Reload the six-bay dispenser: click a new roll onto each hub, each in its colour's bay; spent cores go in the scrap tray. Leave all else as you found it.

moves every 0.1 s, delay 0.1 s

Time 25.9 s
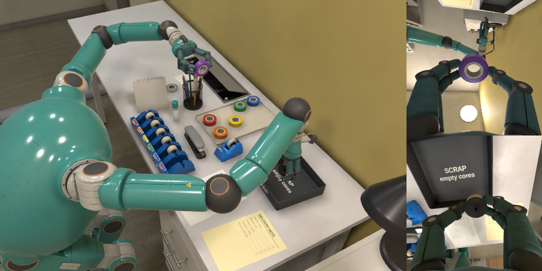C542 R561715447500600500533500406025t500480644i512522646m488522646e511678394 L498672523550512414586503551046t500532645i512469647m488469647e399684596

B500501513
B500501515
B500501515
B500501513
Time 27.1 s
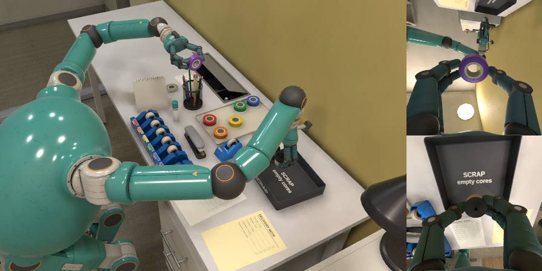C542 R561715459500600500539500408025t500479645i512522646m488522646e515678404 L492671532556512418582503557046t500532645i512469647m488469647e388684598

R529519485
R522517488
R512511494
R504505498
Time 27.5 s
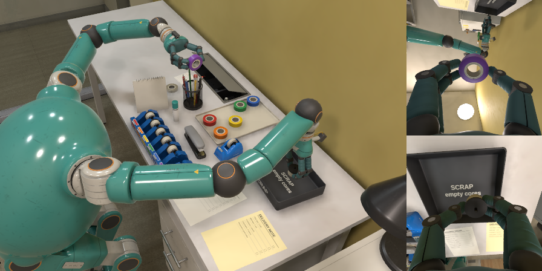C542 R572722454499600500539500408025t500479645i512522646m488522646e515681408 L492672532556512418582503557046t500532645i512469647m488469647e388684598

hold
hold
hold
hold
R497505503
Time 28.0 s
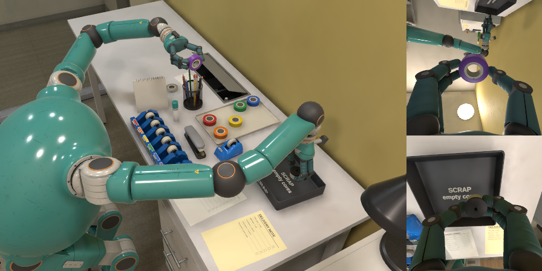C542 R573723453500600500539500408025t500479645i512522646m488522646e515681408 L492671532556512418582503557046t500532645i512469647m488469647e388684598

R495511506499500499500
R496521505
R497528503
R499528501
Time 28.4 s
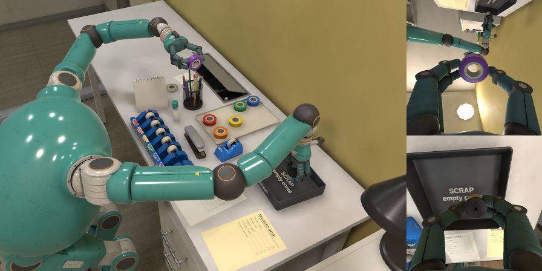C542 R571728455501600499540499408025t500479645i512522646m488522646e515684407 L492671532556512418582503557046t500532645i512469647m488469647e388684598

R500522500
R500516500
R500513500
R500510500
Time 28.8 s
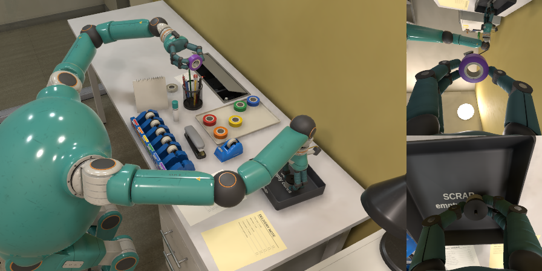C542 R571738455501600499539499408025t500479645i512522646m488522646e515688406 L492671532556512418582503557046t500532645i512469647m488469647e388684598

R500506500
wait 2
R500501500t500539478i500465482m500465482
R500499500t500529487i500474489m500474489
R500499500t500510496i500491497m500491497
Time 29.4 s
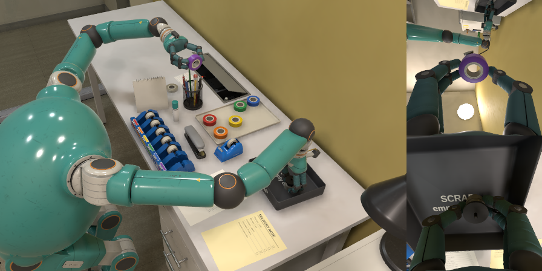C542 R571740456501600499539499408026t500479645i512521646m488522646e515689405 L492671532556512418582503557046t500532645i512469647m488469647e388684598

R500499500t500499500i500501500m500501500
Rt500499500i500502500m500502500
Rt500498500i500503500m500503500
Rt500497500i500504500m500504500
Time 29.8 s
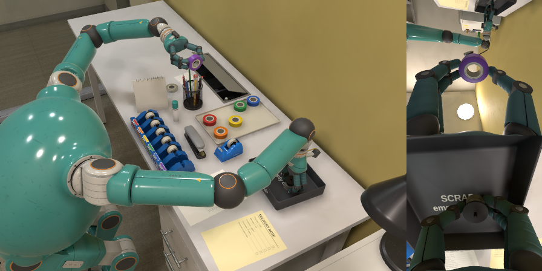C542 R571740456500600499539499408031t500476645i512524646m488524646e515689405 L492671532556512418582503557046t500532645i512469647m488469647e388684598

Rt500493500i500506500m500506500
hold
Rt500496500
hold
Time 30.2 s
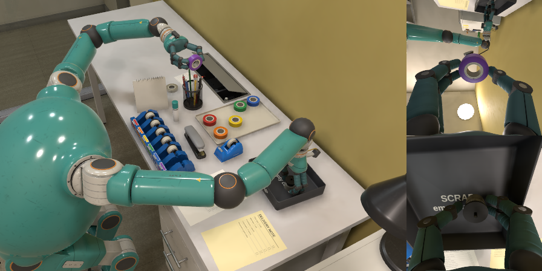C542 R571740456501600499539499408043t500470645i512529646m488529646e515689405 L492671532556512418582503557046t500532645i512469647m488469647e388684598

R500499500
R500495500
R500490500
R500487500
R500488500
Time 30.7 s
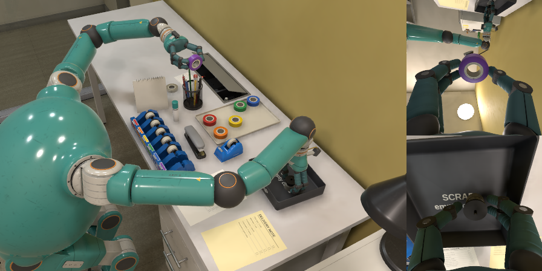C542 R571738456501600499539499408044t500469645i512530646m488530646e515688406 L492671532556512418582503557046t500532645i512469647m488469647e388684598

R500492500
hold
hold
hold
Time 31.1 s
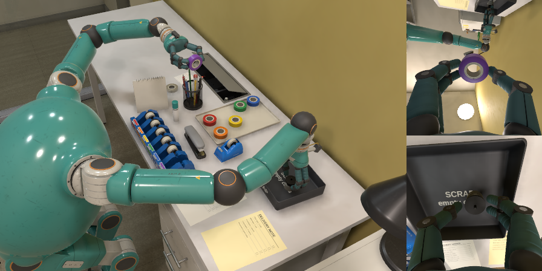C542 R571734455501600499539499408044t500469645i512530646m488530646e515686406 L492671532556512418582503557046t500532645i512469647m488469647e388684598

hold
Rt500508500i500492500m500492500
Rt500505500i500496500m500496500
Rt500505500i500496500m500496500
Rt500500501i500496500m500496500
Rt500499500
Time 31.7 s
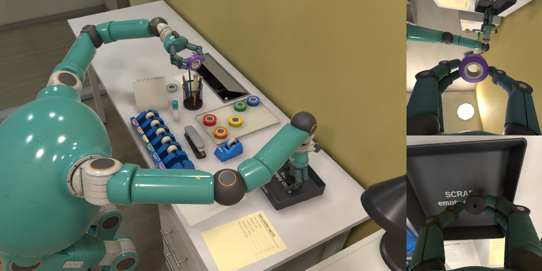C542 R571734455501600499539499408035t500474646i512526646m488526646e515686406 L492671532556512418582503557046t500532645i512469647m488469647e388684598

Rt500501499i500501500m500501500
Rt500506498i500500499m500500499
Rt500510497i500498499m500498499
Rt500510498i500494499m500494499
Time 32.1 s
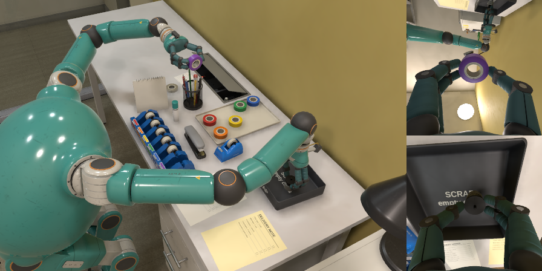C542 R571734455501600499539499408034t500475645i512525646m488526646e515686406 L492671532556512418582503557046t500532645i512469647m488469647e388684598

Rt500508498i500493499m500493499
hold
hold
R500497500
R500492500
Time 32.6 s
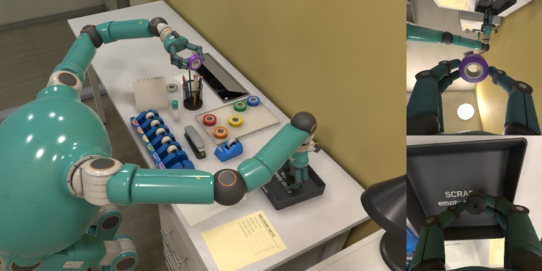C542 R571734455501600499539499408032t500476645i512525646m488525646e515686406 L492671532556512418582503557046t500532645i512469647m488469647e388684598

R499482501
R496475504502500501500
R487475513507499505500
R477481523511499508500
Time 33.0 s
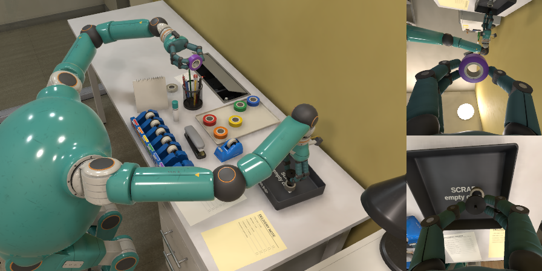C542 R569726457499600502540502408032t500476645i512525646m488525646e515683407 L492671532556512418582503557046t500532645i512469647m488469647e388684598

R468487531515498510500
R463491537519498512500
R460490539521498514500
R460487539522497514500
